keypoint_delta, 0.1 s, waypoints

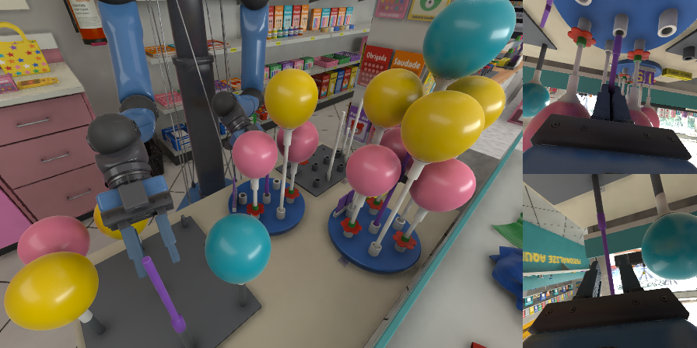R -148 319 195, 44 54 -72, 85 0 52, 34. L 22 392 539, 57 55 -61, 73 0 68, 9. Base. Camera 1314, 1 62 79, 100 -1 0

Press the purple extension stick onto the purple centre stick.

R498497488500501502500501502 L500500500494499495507499506 B500501500
